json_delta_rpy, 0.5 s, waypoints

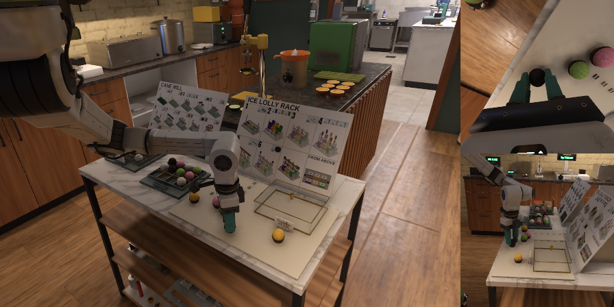R 687 -16 857, 1 0 -100, 49 87 1, 32. Base. Camera 279 -555 1450, 55 69 -47, 77 -64 -4

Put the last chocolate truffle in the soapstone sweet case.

{"arm": {"position": {"x": -0.3, "y": 11.8, "z": 31.3}, "rotation": {"roll": 0.1, "pitch": 0.5, "yaw": 0.2}, "grip": 0.31}, "base": {"forward": 0.2, "left": 0.1, "turn_left": 0.0}}
